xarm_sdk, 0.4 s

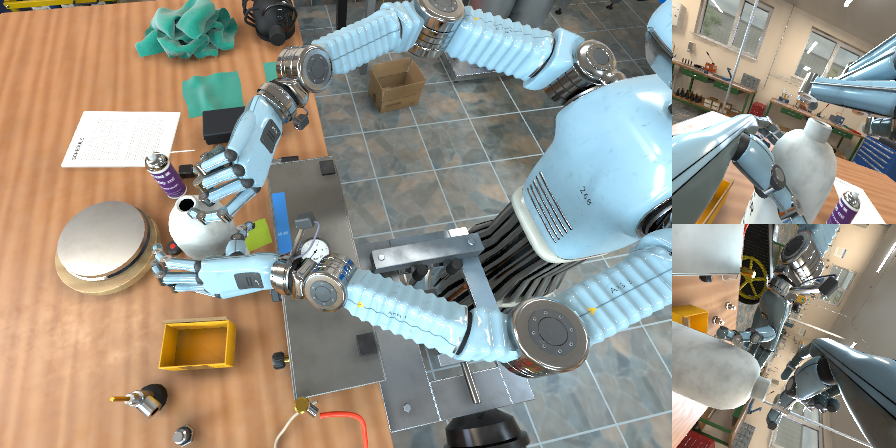R 809 -29 1184, 93 -11 -34, 12 99 0, 32, tips 16 50 128, 17 128 128, 6 69 82, -9 63 72, -20 61 62. L 835 3 1078, 23 -86 -46, -97 -21 -10, 108, tips 16 -12 121, 25 -165 122, 6 -166 121, -12 -166 117, -28 -164 95. Camera 673 284 1630, -11 -44 -89, -98 19 3
right.set_servo_cartesian([809.1, -28.6, 1183.8, -180.0, 69.9, 173.4])
right.set_gripper_position(253)
right.move_thumb(16.5, 50.0, 127.8)
right.move_index(16.5, 128.2, 127.5)
right.move_middle(6.5, 69.1, 81.6)
right.move_ring(-9.4, 63.0, 71.7)
right.move_little(-20.5, 60.5, 62.5)
left.set_servo_cartesian([834.6, 3.1, 1078.0, -168.0, -61.8, -88.7])
left.set_gripper_position(850)
left.move_thumb(16.4, -12.0, 121.0)
left.move_index(25.1, -165.1, 121.8)
left.move_middle(6.5, -166.1, 121.3)
left.move_ring(-11.6, -166.1, 117.0)
left.move_little(-28.3, -164.1, 94.5)

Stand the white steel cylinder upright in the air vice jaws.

right.set_servo_cartesian([833.6, -19.3, 1160.1, -180.1, 70.1, 171.9])
right.set_gripper_position(228)
right.move_thumb(16.5, 52.0, 127.8)
right.move_index(16.5, 124.6, 127.5)
right.move_middle(6.6, 68.1, 78.3)
right.move_ring(-9.4, 63.0, 68.3)
right.move_little(-19.5, 60.6, 60.2)
left.set_servo_cartesian([835.5, -19.8, 1066.0, -167.8, -62.3, -88.2])
left.move_thumb(16.4, -20.2, 123.7)
left.move_index(25.1, -158.2, 125.3)
left.move_middle(6.4, -160.0, 123.7)
left.move_ring(-11.6, -162.2, 119.2)
left.move_little(-28.3, -161.1, 98.5)
